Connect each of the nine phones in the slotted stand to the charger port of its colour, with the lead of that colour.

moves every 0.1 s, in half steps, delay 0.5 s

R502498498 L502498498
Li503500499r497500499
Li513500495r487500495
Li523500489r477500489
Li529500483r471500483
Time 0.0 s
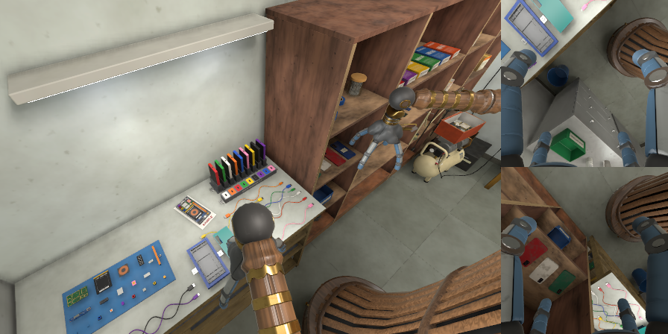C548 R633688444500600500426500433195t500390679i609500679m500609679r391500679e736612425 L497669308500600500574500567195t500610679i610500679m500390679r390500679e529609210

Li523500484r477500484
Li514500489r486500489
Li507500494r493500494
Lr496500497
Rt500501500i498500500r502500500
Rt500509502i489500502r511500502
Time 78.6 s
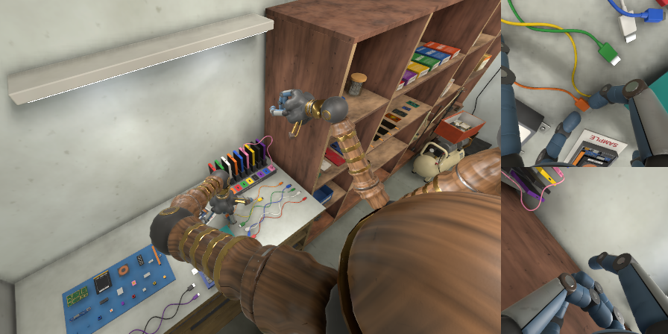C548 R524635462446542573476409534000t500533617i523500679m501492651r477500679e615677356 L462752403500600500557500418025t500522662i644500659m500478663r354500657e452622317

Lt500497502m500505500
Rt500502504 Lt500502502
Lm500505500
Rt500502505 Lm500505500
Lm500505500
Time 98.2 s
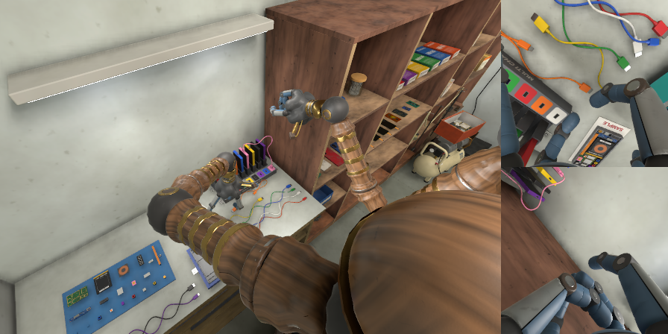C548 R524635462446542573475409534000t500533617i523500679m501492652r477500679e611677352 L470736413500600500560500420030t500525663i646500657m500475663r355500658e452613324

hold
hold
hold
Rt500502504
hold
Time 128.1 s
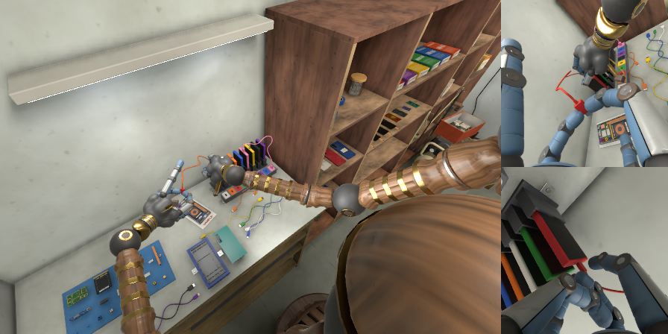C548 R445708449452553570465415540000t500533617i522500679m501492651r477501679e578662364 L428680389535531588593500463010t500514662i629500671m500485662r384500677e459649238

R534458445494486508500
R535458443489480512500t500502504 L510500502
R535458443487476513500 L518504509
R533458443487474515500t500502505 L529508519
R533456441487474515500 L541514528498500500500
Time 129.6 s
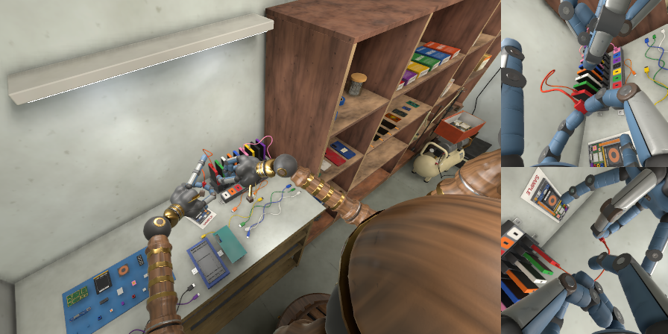C548 R465680409417547528467416544000t500532617i522500679m501492652r477501678e613678344 L446688402535533587593499463010t500514662i629500671m500485662r384500677e461653245

hold
R498500500 L504498498
R484506501
R472512503500502500500
R464518504500502498500t500502504
R462516506
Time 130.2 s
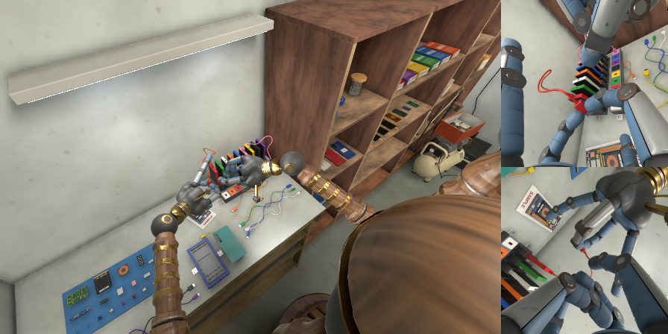C548 R468676403412544518468417545000t500533616i522500679m501492651r477501678e616679342 L450690406536534587593499463010t500514662i629500671m500485662r384500677e462654247

R466516508502502500500t500502505
R472514507
R476512505500500500500
R478510505
R484508503
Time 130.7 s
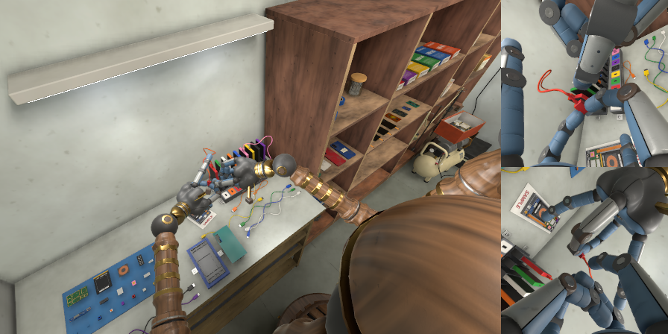C548 R460679404413545519467417546000t500533617i522500679m501492651r477501678e613678345 L450690405536534587593499463010t500514662i629500671m500485662r384500677e463654247

R492504502
hold
Rt500502504
hold
Rt500502505
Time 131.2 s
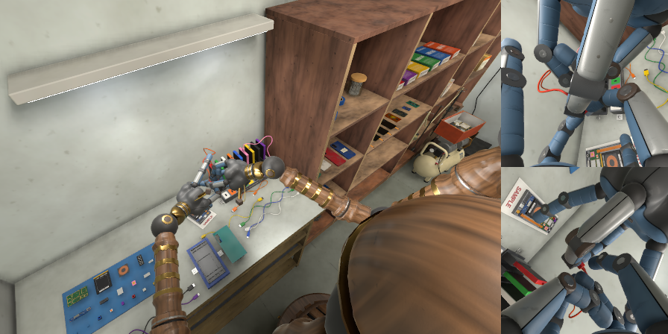C548 R452684406413545519467417545000t500533617i522500679m501492651r477501678e607676350 L450690405536534587593499463010t500514662i629500671m500485662r384500677e463654247

R502498500i484500495r515499496
hold
Ri484500494r515500495
Ri484500492r516500492
Ri482500489r518500490
hold
Rt500502504
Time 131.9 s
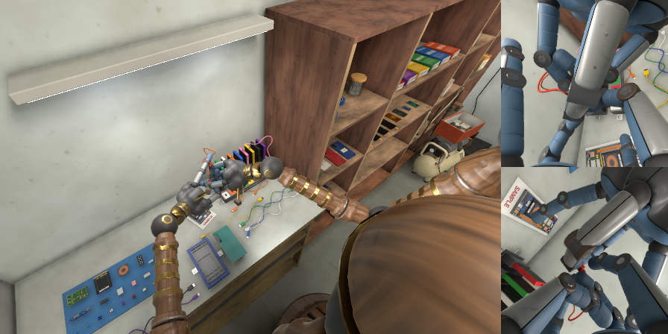C548 R451684406413545519468417545000t500533617i520500678m501492651r480500678e606676350 L450690405536534587593499463010t500514662i629500671m500485662r384500677e463654247

hold
Rt500502505
hold
hold
Lt500493495m500512492
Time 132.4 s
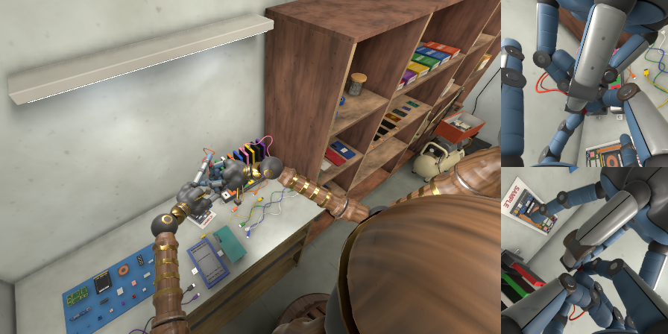C548 R451684406413545519468417545000t500533617i510500676m501492651r490500676e606676350 L450690405536534587593499463009t500514662i629500671m500485662r384500677e463654247

Lt500500501m500501500
Lt500501500m500499500
Lt500502500m500498500
Lt500502499m500498499
Lt500503499m500498499
Lt500508499i507500495m500492499r488500493
Lt500507500i512500491m500493500r483500491
Lr483500490
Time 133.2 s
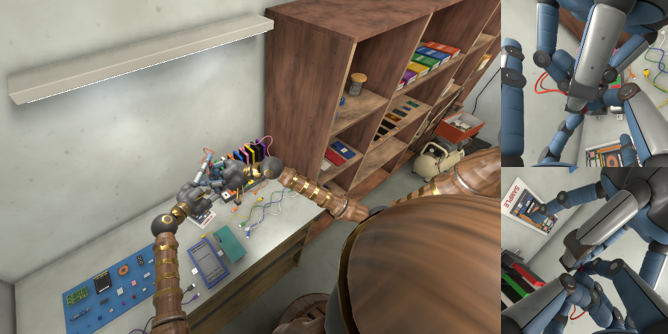C548 R451684406413545519468417545000t500532617i510500676m501492652r490500676e606676350 L450690405536534587593499463013t500516663i629500671m500483663r384500677e463654247

Li510500492r484500489
Lr486500489
Li505500495r489500491
Lr493500494
Li503500497
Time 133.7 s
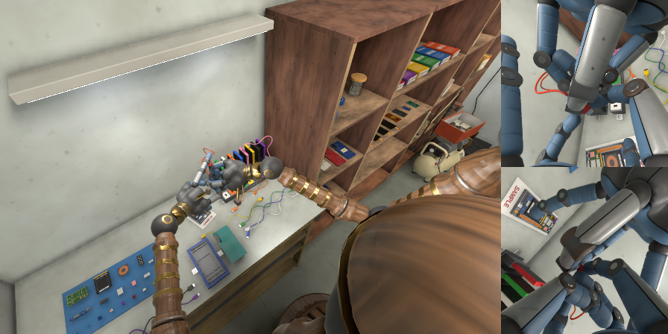C548 R451684406413545519468417545000t500533617i510500676m501492651r490500676e606676350 L450690405536534587593499463028t500524662i636500666m500476662r372500671e463654247

L502494494i505500496
L497488486i505500496
L491482474i504500496
L488476461i501500499e491486472
L484478451494498504500i501500499e484478459
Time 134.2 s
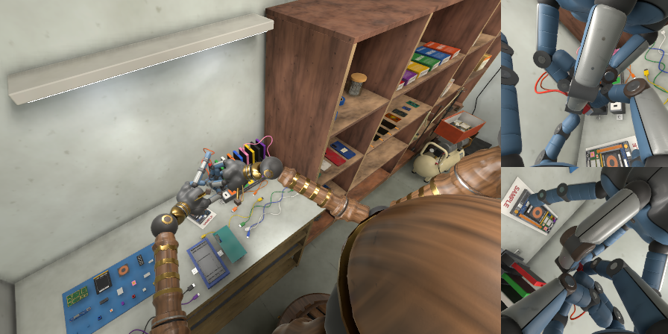C548 R451684406413545519468417545000t500533617i510500676m501492652r490500676e606676350 L450690405536534587593499463029t500524663i641500662m500475663r355500658e463654247

L483490443488496507500i503500497e476468453
R510506504502504498500 L483508437477492513500e464452446
R519520513504510496500 L481526433465488522500e452432446
R533538522508516494500 L483538429459486526500
R545554530512524493500 L485542429457484528500
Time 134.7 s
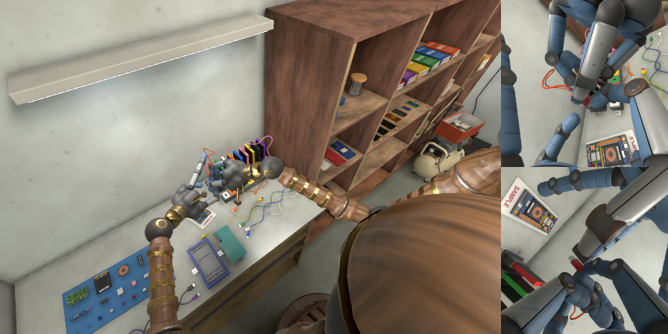C548 R451684406413545519468417545000t500533616i510500676m501492651r490500676e606676350 L448687400535534587593499463029t500524663i644500660m500475663r355500658e462653242

R553566534515528489500 L485544431457484528500
R554570536515530489500 L483544431457482528500
R554572538517530489500 L483540437461484524500
R554572538517532489500 L486530453469488521500
R552574540515532487500 L491520470477492513500
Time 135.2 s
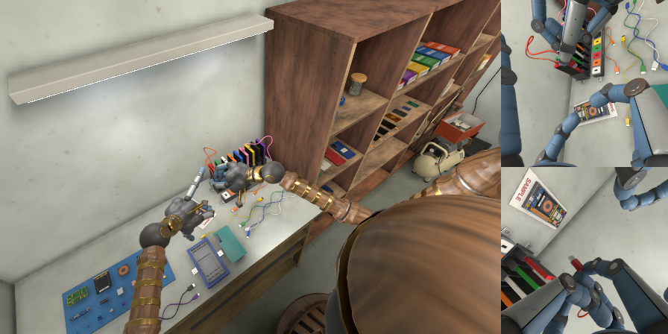C548 R456691410416547529469416544000t500533617i510500676m501492652r490500676e608677348 L441693380517563576596507473029t500524663i643500660m500475663r355500657e453639226

R548572542515528489500 L499510486488496505500
R538568550512524491500
R521564559508516494500
R505554560504510496500
R500542550
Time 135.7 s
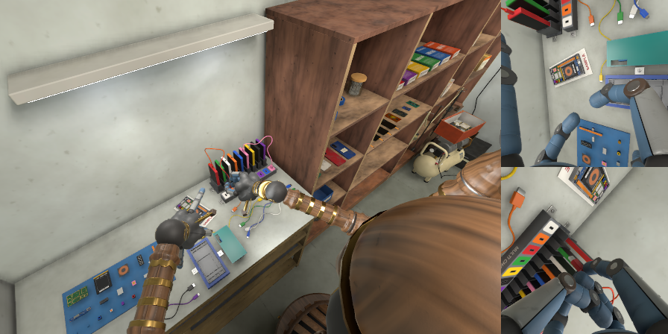C548 R470711422434549557471413541000t500533617i510500676m501492651r490500676e614678342 L436704363492585552596520482029t500524663i643500660m500475663r354500657e450634223

R498524534
R501508514500500500500
R504500502
hold
hold
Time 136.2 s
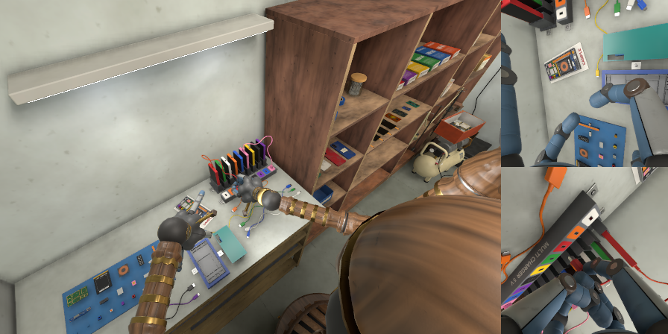C548 R476728437447547570472412538000t500533617i510500676m501492651r490500676e609677345 L435705362490587548596521482029t500524663i643500660m500475663r354500657e449634225

R502508500496506508500
R500518502493510514500
R502518500
R502512498
R504510498
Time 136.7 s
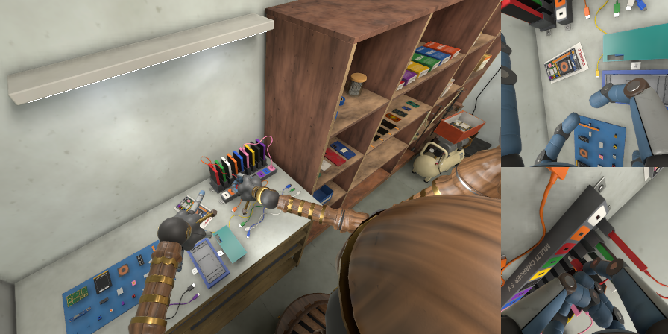C548 R476730440447547571472412538000t500532617i510500676m501492651r490500676e606676347 L435705362490587548596521482029t500524663i643500660m500475663r354500657e449634224

R504508498500500502500
R504512498
R504514498
hold
hold
